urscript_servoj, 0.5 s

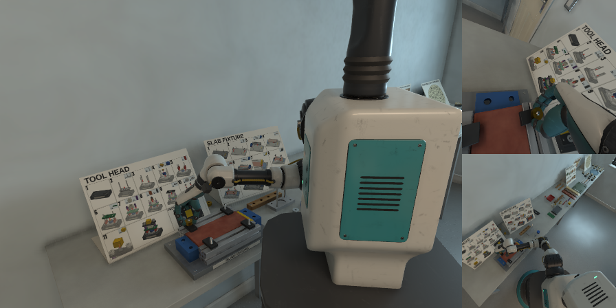R joints -10 44 113 37 -61 12, 416 -388 91, 0 0 -100, 100 9 0, 18, tips 12 29 124, 23 62 125, 6 63 126, -10 42 56, -22 41 51. Torso joints 461. Base. Camera 128 473 664, 14 -93 -35, -99 -13 -4
servoj([-0.1681, 0.7745, 1.9691, 0.6387, -1.0570, 0.2167])
rq_move(206)
set_thumb([0.012, 0.029, 0.124])
set_index([0.023, 0.062, 0.125])
set_middle([0.006, 0.063, 0.126])
set_ring([-0.010, 0.042, 0.056])
set_little([-0.022, 0.041, 0.051])
set_torso([0.461])
set_base([0.000, 0.000, 0.0000])

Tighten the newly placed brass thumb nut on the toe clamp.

servoj([-0.1425, 0.6606, 1.9802, 0.4092, -1.1639, 0.4269])
rq_move(248)
set_thumb([0.022, 0.065, 0.108])
set_index([0.021, 0.045, 0.119])
set_middle([0.005, 0.045, 0.116])
set_little([-0.022, 0.042, 0.051])
